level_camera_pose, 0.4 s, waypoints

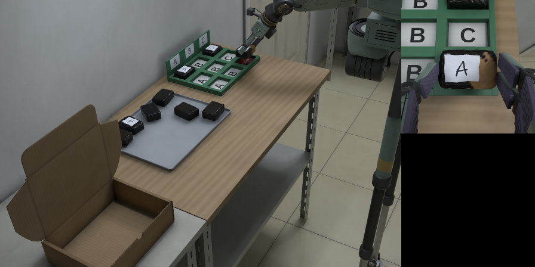R 130 920 1812, -48 82 31, 54 0 84, 75. Base. Camera 999, -3 59 81, 100 5 0
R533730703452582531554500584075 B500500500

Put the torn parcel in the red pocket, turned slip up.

R533730703452582531554500584072
